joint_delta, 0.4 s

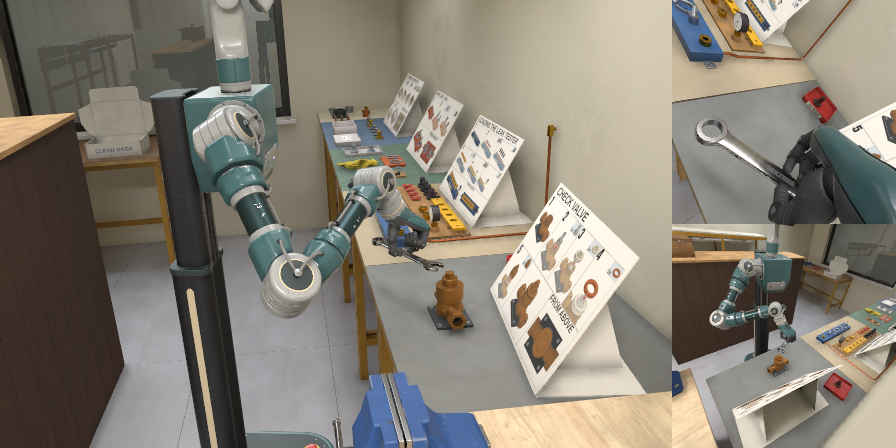R joints 30 38 -47 128 39 -82 23, 420 -33 109, -5 -4 -100, 77 64 -7, 6, tips 18 31 107, 18 61 108, 6 44 65, -10 42 58, -22 41 52. Torso joints 751. Base. Camera 434 -1358 684, -12 93 -34, 99 11 -6

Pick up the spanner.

R496506505497504512494494t500503498i500494497m500500500r500499500l501499501
